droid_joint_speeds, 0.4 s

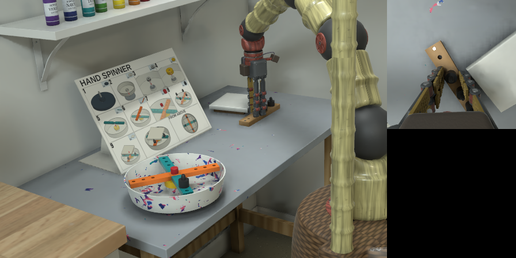R joints 28 32 22 65 0 60 -99, 658 -330 37, 1 -1 -100, 95 -32 1, 36. Torso joints 25. Base. Camera -615 1110 703, 70 -63 -35, -69 -72 -8

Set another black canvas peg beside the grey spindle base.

[0.00, 0.00, 0.00, 0.00, 0.00, 0.00, 0.00, 1.00, 0.000, 0.000, 0.000, 0.000]
